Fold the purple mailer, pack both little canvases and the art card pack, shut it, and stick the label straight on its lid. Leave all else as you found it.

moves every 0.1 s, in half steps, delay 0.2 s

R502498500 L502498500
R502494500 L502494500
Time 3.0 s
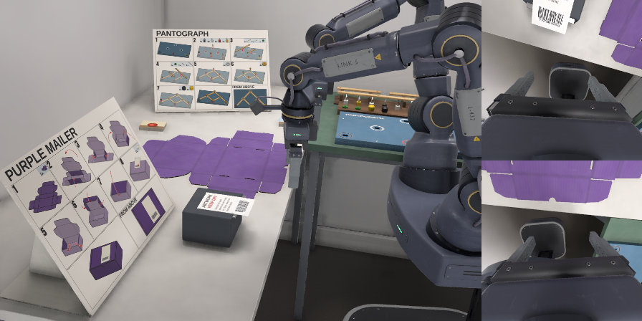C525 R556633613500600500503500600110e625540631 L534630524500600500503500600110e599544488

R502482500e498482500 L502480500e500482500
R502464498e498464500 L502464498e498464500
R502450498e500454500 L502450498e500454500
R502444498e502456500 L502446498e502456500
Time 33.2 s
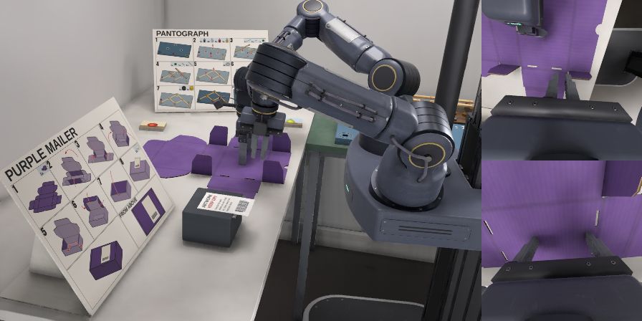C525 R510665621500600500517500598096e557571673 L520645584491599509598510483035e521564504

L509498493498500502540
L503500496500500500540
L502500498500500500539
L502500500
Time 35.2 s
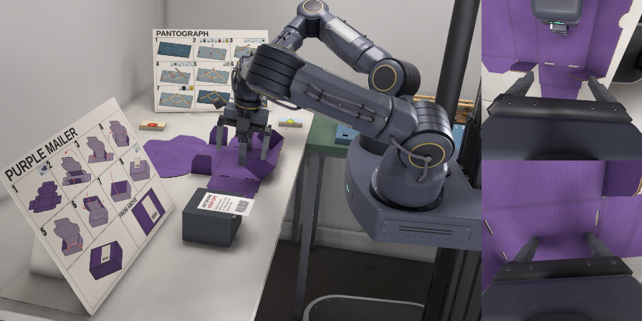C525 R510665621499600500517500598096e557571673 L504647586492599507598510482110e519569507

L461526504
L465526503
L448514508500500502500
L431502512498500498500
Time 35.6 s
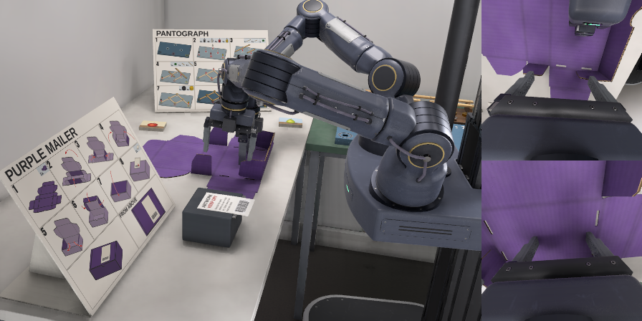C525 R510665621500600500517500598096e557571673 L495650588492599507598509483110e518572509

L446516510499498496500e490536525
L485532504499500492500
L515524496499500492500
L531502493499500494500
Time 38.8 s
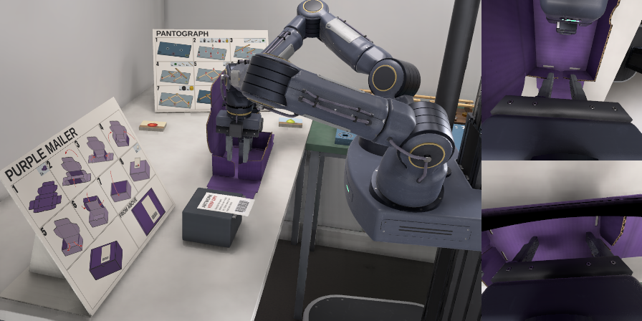C525 R510665621499600500517500598096e557571673 L504652586500600506598501483032e518573509

hold
R504476499500500498460
R504434503500498498460
R503408519500490502460e543450509
R508416540500482500500 Le494518499
R515446565500484500460
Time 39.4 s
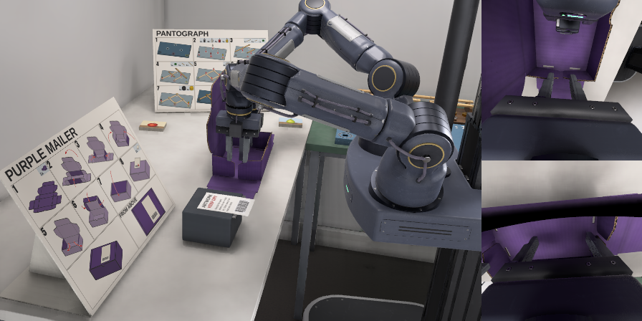C525 R510657622500600500516500599096e562564673 L504652586501600506598500483032e518573509

R516474581500492500460
R519490592500498500460
R517498591500500500460e557498527
R516508593500500500460e550508528
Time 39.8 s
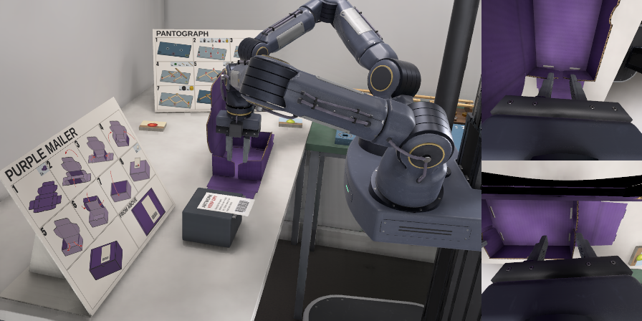C525 R514647639500600500507500600056e575559678 L504652586501600506598500483032e518573508

R518516594500500498460e545512525
R517524591500500500468e539514522
R517528588e534518519
R516528585e530520519
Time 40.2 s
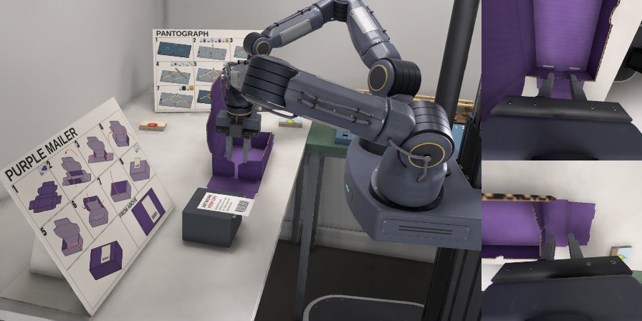C525 R517649656500600500507500600010e585561684 L504652586500600506598500483032e518573508

R514526579e524522516
R511516550e515514510
R505508521
R500500502
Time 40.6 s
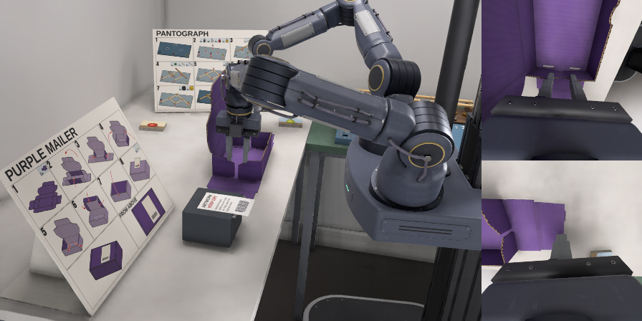C525 R520655674500600499507501600000e590565687 L504652586500600505598500483032e518573508

hold
hold
hold
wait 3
R502530498
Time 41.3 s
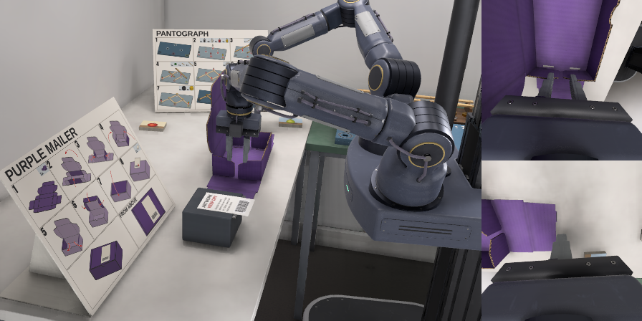C525 R520655675500600500507500600000e590565687 L504652586500600505598500483032e517573508

R502560500
R500558500
R501534496e491526507
R500514488
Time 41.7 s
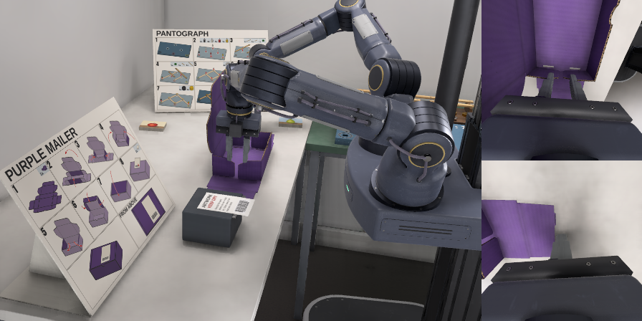C525 R520664675500600500507500600000e588570689 L504652586501600505598500482032e517573508

R498502484
R498502484499500504500
R499502492500502510500
R499500492501502520500
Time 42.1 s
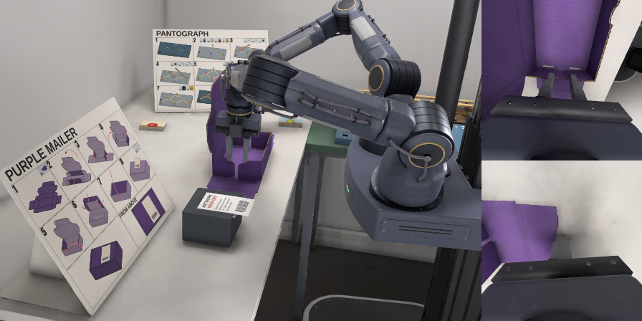C525 R520666674498600501508500600000e588571689 L504652586500600505598500482032e517573508

R499500492501502531500
R499498492501504535500
R499498492501504535500e550490503
R497498491503502535500e546494503
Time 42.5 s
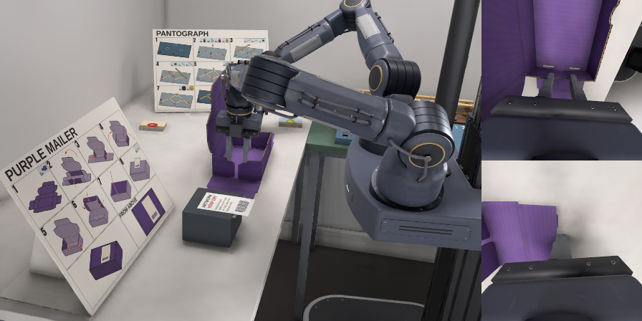C525 R520665674480598503510499600000e596567689 L504652586500600505598501482032e517573508

R497498491503502537500
R497498491501502535500
R497498491501502535500
R498498490502504529500
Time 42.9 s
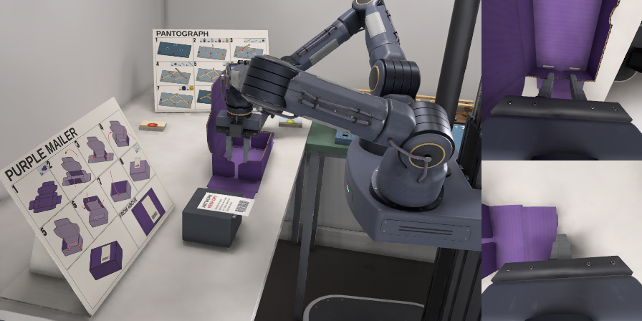C525 R520665674453588507513499599000e605566689 L504652586500600505598501482032e518574508

R500498490501508520500
R500498488500510516500
R500496488498508516500
R498482484485502516500
